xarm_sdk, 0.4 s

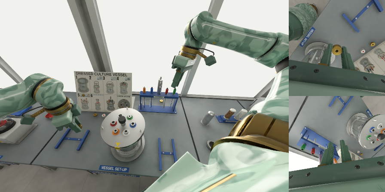R 348 -363 1161, 0 24 -97, -25 94 23, 18. L 475 72 1030, 0 -1 -100, 99 -14 0, 24. Base. Head -34 42. Camera 126 -46 1411, 62 -41 -66, -55 -83 0
right.set_servo_cartesian([347.8, -362.6, 1161.3, 166.8, 3.7, -165.8])
right.set_gripper_position(137)
left.set_servo_cartesian([475.0, 71.6, 1029.6, 179.8, 0.5, 82.2])
left.set_gripper_position(184)
base.move(0.0, 0.0, 0.0)
head.move(-33.7, 41.7)

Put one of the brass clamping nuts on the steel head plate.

right.set_servo_cartesian([348.0, -363.0, 1161.2, 166.9, 3.7, -165.8])
left.set_servo_cartesian([425.8, 7.8, 1080.6, 180.5, 0.3, 106.3])
left.set_gripper_position(0)
base.move(0.0, -0.1, 0.0)
